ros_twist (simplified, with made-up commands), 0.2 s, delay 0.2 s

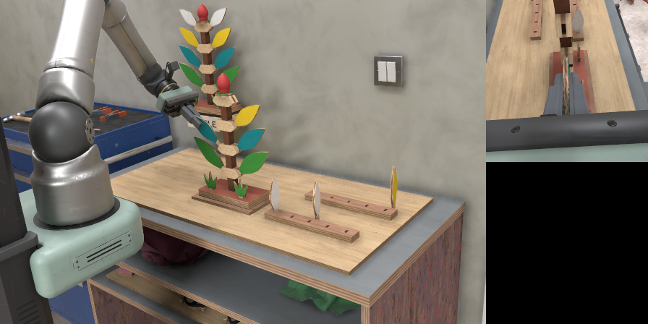R 517 129 212, 0 -82 -57, -100 0 1, 4. Base. Camera -467 -902 593, 70 63 -33, 65 -76 -8

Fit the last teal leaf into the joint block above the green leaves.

twist: {linear: {x: 0.000, y: -0.030, z: -0.021}, angular: {x: 0.00, y: 0.00, z: 0.00}}
gripper: {position: 0.000}
cmd_vel: {linear: {x: 0.000, y: 0.000}, angular: {z: 0.00}}
